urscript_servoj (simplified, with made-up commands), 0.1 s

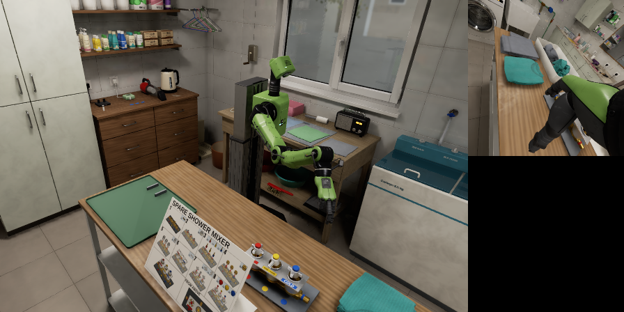R joints 68 35 52 -89 21, 641 -550 1035, -1 0 -100, 64 -77 -1, 96, tips 15 -12 123, 23 102 125, 7 106 125, -10 40 66. Torso joints 637. Base. Camera 922 -1538 1775, -53 71 -47, 79 61 3
servoj([1.1798, 0.6162, 0.9132, -1.5569, 0.3672])
rq_move(0)
set_thumb([0.015, -0.012, 0.123])
set_index([0.023, 0.102, 0.125])
set_middle([0.007, 0.106, 0.125])
set_ring([-0.010, 0.040, 0.066])
set_torso([0.637])
set_base([0.000, 0.000, 0.0000])

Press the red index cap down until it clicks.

halt
